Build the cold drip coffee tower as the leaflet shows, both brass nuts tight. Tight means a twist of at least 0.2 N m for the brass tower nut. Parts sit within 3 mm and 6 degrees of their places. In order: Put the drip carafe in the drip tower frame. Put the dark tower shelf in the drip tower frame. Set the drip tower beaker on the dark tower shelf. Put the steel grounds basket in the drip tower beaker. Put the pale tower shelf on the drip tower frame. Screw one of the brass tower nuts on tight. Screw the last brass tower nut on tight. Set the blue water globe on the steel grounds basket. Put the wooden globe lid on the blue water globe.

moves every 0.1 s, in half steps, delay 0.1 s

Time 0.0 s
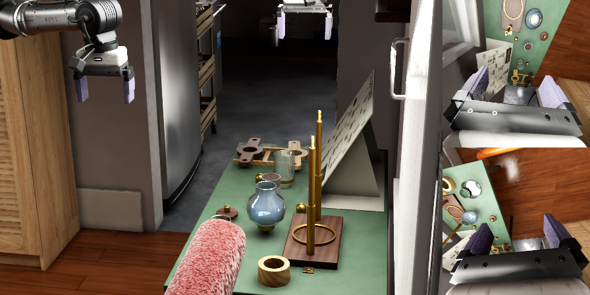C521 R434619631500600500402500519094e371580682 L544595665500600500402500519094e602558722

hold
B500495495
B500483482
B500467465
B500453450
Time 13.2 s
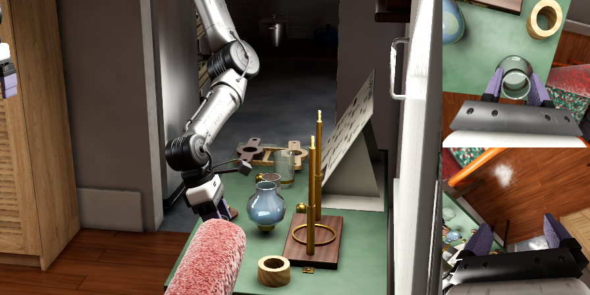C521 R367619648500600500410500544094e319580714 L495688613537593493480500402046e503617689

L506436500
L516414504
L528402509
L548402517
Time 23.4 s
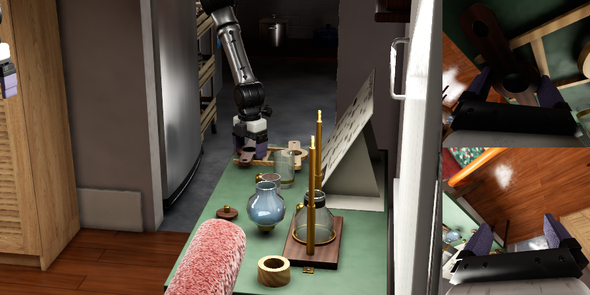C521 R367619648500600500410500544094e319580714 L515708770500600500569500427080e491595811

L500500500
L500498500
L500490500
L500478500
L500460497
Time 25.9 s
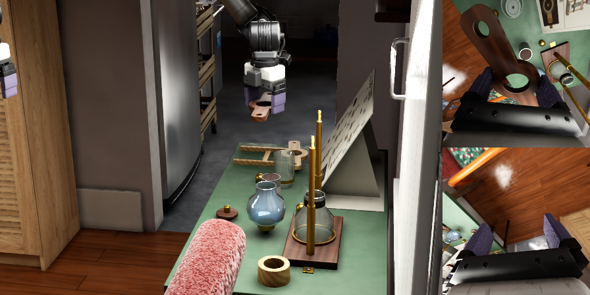C521 R367619648500600500410500544094e319580714 L523645690500600500569500427079e523612770

L520442401e597444393
L523448401e575448394
L529454398e551460396
L539462400e532470401
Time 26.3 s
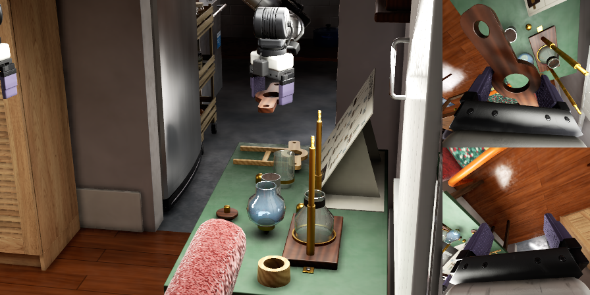C521 R367619648500600500410500544094e319580714 L527633669500600501569500427079e542602748

L549468401e533458408
L558480406e536444420
L565492410499498499500e527448425
L563504421e512464435
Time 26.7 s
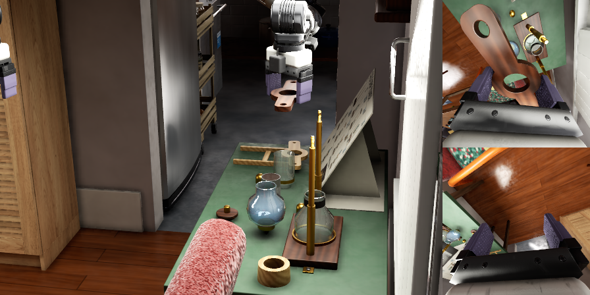C521 R367619648500600500410500544094e319580714 L536626649500600501569501427079e549593728

L555514434e503476443
L540524455
L524530473
L510528490
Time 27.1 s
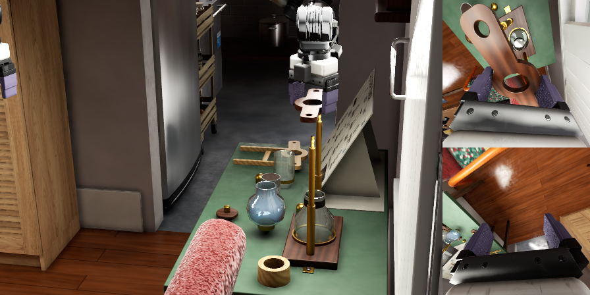C521 R367619648500600500410500544094e319580714 L547628635500600500570500428079e551587716

L501518499
hold
hold
hold
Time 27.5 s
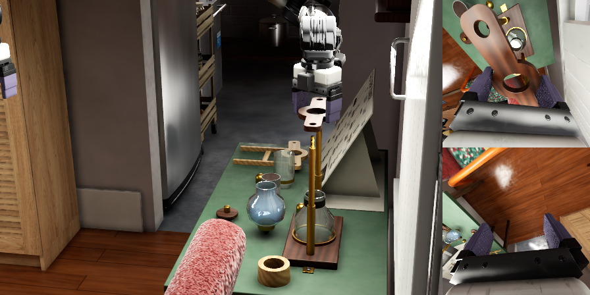C521 R367619648500600500410500544094e319580714 L548632633500600500569500428079e550588715

L500504500
L500510500
L500518500
L500522500
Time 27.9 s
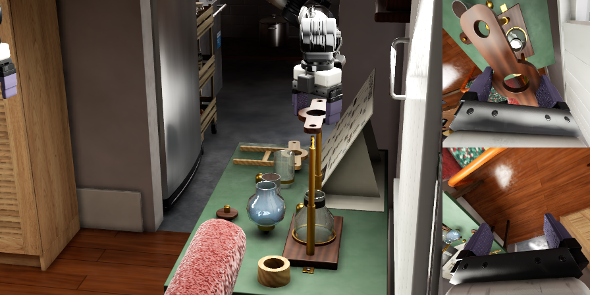C521 R367619648500600500410500544094e319580714 L548634633500600500569500428079e550588715

L500522500
L500522500
L500522500
L500524500
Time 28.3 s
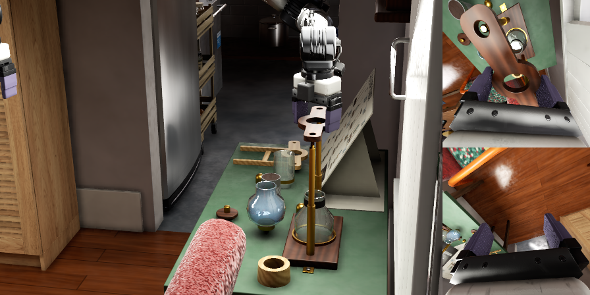C521 R367619648500600500410500544094e319580714 L548638634500600500569500428079e549590715

L500522500
L500524500
L500526500
L500530500
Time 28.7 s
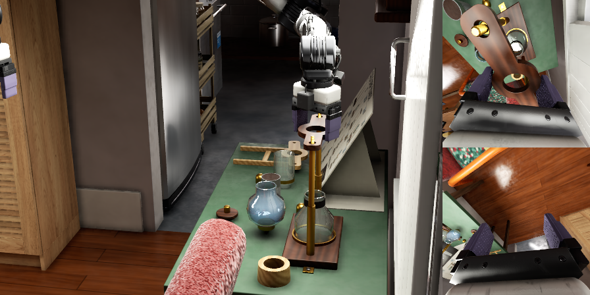C521 R367619648500600500410500544094e319580714 L548643634500600500569500428079e548592715

L500536500
L500546500
L500552500e490514496
L500556500e489514494
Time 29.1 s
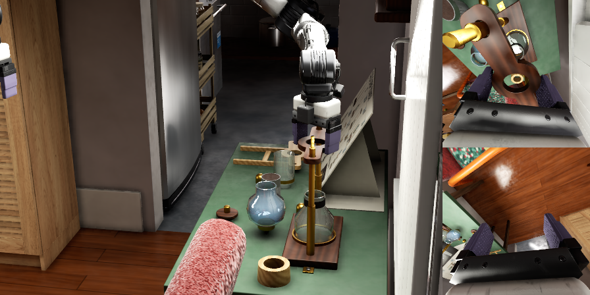C521 R367619648500600500410500544094e319580714 L548652634500600500569500428079e546595715

L500556500
L499556501
L500556500
L500554500
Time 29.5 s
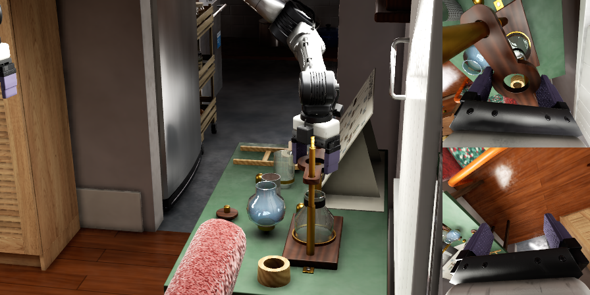C521 R367619648500600500410500544094e319580714 L548664634500600500569500428079e543598713

L500548500
L500540500
L500532500
L500524500
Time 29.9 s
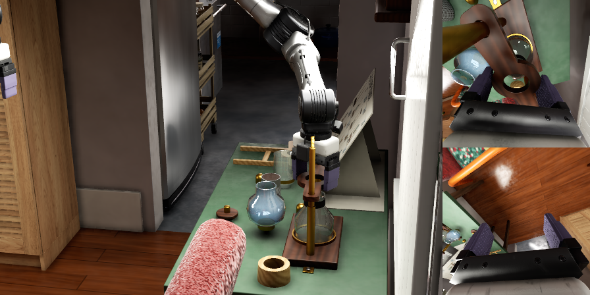C521 R367619648500600500410500544094e319580714 L548673634500600500569500428079e539602711

L500516500
L500510500
hold
hold
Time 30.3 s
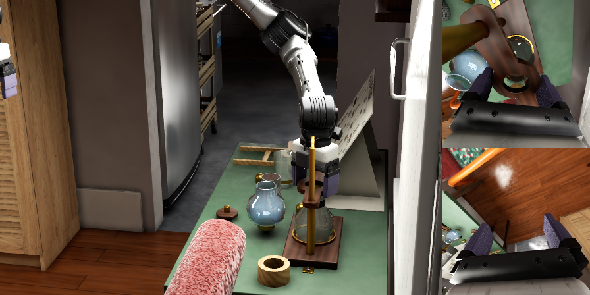C521 R367619648500600500410500544094e319580714 L548676634500600500569500428079e537604710

hold
L501500501500500500510
hold
hold
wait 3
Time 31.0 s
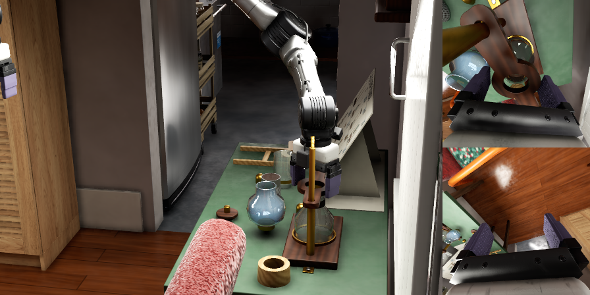C521 R367619648500600500410500544094e319580714 L548676634500600500569500428089e537604710

L500494500
L500484500
L500464500
L497440503500502500500
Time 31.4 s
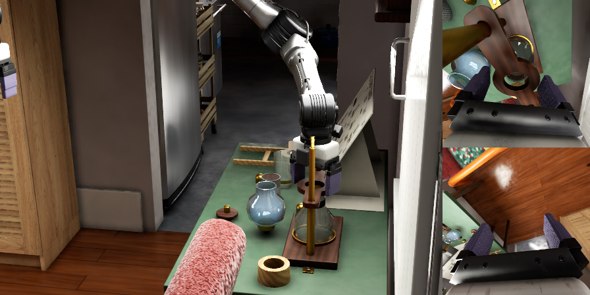C521 R367619648500600500410500544094e319580714 L548674634500600500569500428089e538603711

L486430517500504500500
L469434537500504500500e534476551
L450454561501504501500e528484565
L439474577501506501500
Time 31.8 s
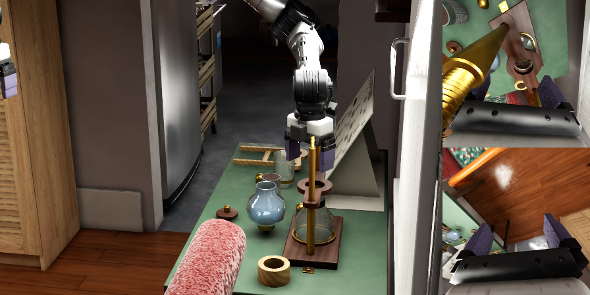C521 R367619648500600500410500544094e319580714 L544661639501600500568499426089e543599717

L436492589501506501500
L443506599500506500500
L457514604501506501500
L473520609501506501500
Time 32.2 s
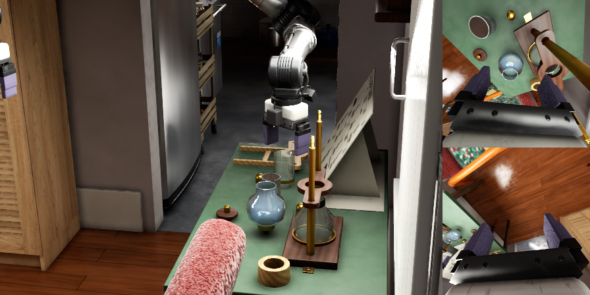C521 R367619648500600500410500544094e319580714 L532659657501600499564499423089e546599734

L487522609e497486599
L498524609500504500500
L508526608500506500500
L512528606500506500500e466496604
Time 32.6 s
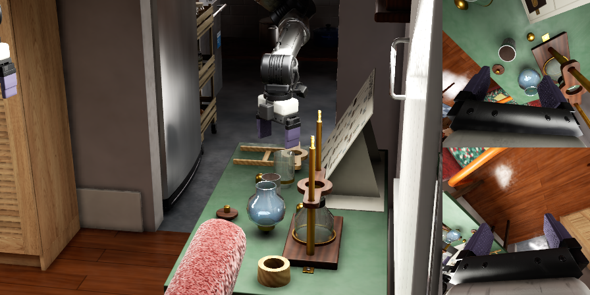C521 R367619648500600500410500544094e319580714 L530664679500600500562499421089e545597755

L516528605501506501500e444510606
L518528603501506501500e434512602
L519528599e430510594
L518532595500504500500e426512584
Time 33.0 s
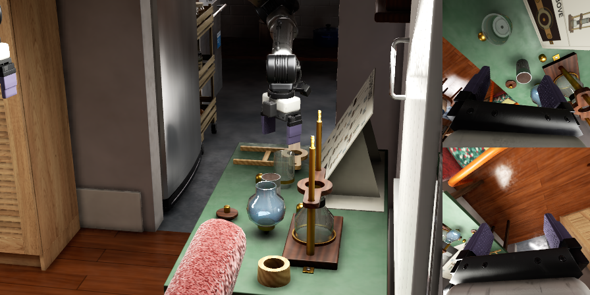C521 R367619648500600500410500544094e319580714 L534669701500600500558500419089e535597776

L515536581500504500500e433514563
L510540561501504499500e455508539
L508538534
L503532514
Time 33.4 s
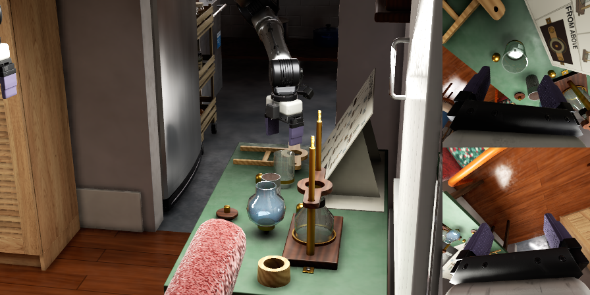C521 R367619648500600500410500544094e319580714 L536677716500600500556500417089e523599789

L500522503500500500500
L499512499
L501506499
hold
